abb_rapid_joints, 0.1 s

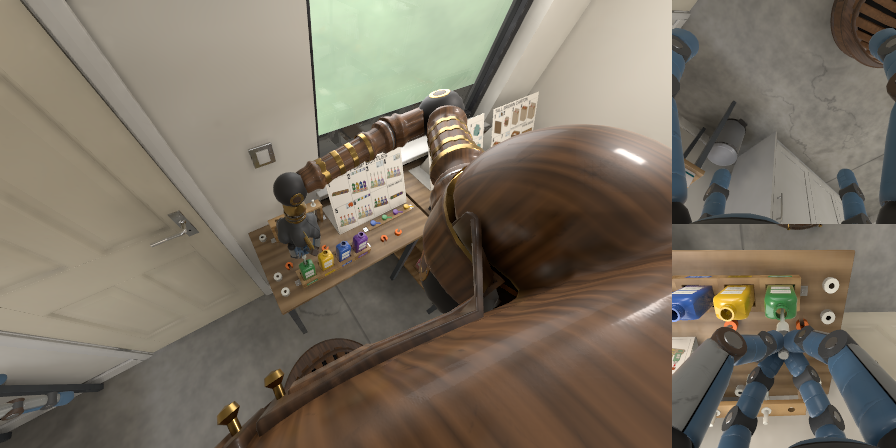R joints 51 86 -110 134 74 -77 45, 460 -155 1055, -2 4 -100, 76 65 1, 6, tips 0 -13 179, 13 0 180, 0 12 180, -13 0 179. L joints -75 -66 102 137 82 -115 117, 366 516 1193, 0 0 -100, 0 -100 0, 195, tips 0 110 179, 110 0 179, 0 -110 179, -110 0 179. Torso joints 501. Base. Head -35 55. Camera 94 -39 1735, 47 -33 -82, -57 -82 0
T_ROB_R: MoveAbsJ [51.4,85.7,-110.1,134.0,73.7,-76.7,44.7], vmax, fine, tool0;
T_ROB_R: g_MoveTo 5.8;
T_ROB_R: Set_thumb [0.0,-13.1,179.1];
T_ROB_R: Set_index [12.5,0.0,179.6];
T_ROB_R: Set_middle [0.2,12.2,179.7];
T_ROB_R: Set_ring [-13.1,0.0,178.7];
T_ROB_L: MoveAbsJ [-74.5,-66.3,102.2,137.1,81.6,-115.1,117.2], vmax, fine, tool0;
T_ROB_L: g_MoveTo 195.4;
T_ROB_L: Set_thumb [0.0,109.8,178.8];
T_ROB_L: Set_index [109.8,0.0,178.8];
T_ROB_L: Set_middle [0.0,-109.8,178.8];
T_ROB_L: Set_ring [-109.8,0.0,178.8];
Set_torso [501.1];
Set_base [0.0,0.0,0.0];
Set_head [-34.8,55.2];

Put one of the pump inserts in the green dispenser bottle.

T_ROB_R: MoveAbsJ [51.0,83.7,-114.0,132.3,69.6,-74.9,44.7], vmax, fine, tool0;
T_ROB_R: g_MoveTo 0.0;
T_ROB_R: Set_thumb [0.0,-4.1,174.1];
T_ROB_R: Set_index [-0.5,0.0,171.6];
T_ROB_R: Set_middle [1.2,-0.8,171.7];
T_ROB_R: Set_ring [-2.1,-1.0,171.7];
T_ROB_L: MoveAbsJ [-74.6,-66.5,102.5,137.1,82.0,-115.2,117.3], vmax, fine, tool0;
Set_torso [498.8];
Set_base [0.1,-0.1,0.0];
